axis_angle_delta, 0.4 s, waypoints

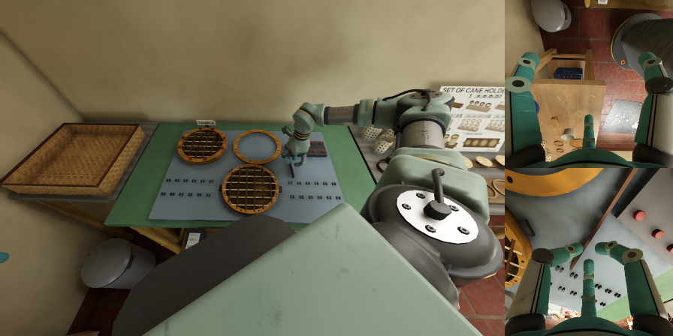R 416 -446 56, 0 0 -100, -44 -90 0, 22, tips 0 -19 146, 17 9 146, -17 10 146. L 358 401 317, 0 0 -100, 0 -100 0, 142, tips 0 82 147, 71 -41 147, -71 -41 147. Base. Head -30 53. Camera 89 -38 644, 52 -31 -80, -51 -86 0

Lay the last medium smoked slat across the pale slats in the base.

right position: 0.1 0.2 -1.5; gripper: 2.2; thumb: 0.0 0.1 0.0; index: 0.0 0.0 0.0; middle: 0.2 -0.1 0.0
left position: 0.0 0.0 0.0; rotation: 0.05 -0.99 -0.11 0.1
base: 0.0 0.0 0.0
